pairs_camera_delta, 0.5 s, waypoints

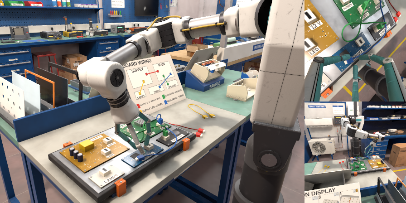R -35 152 794, 29 75 59, 92 -5 -39, 27, tips 0 -22 199, 15 9 198, -17 10 199. Base. Camera 1377, 2 -93 -37

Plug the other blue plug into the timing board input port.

position x=+0 y=-13 z=-5 rotation rx=+0.0 ry=-0.4 rz=-0.3 grip=+1 thumb thumb_x=+0 thumb_y=+3 thumb_z=-1 index index_x=+1 index_y=+1 index_z=+0 middle middle_x=+1 middle_y=-1 middle_z=+0 | base forward=+0 left=+0 turn_left=+0.0
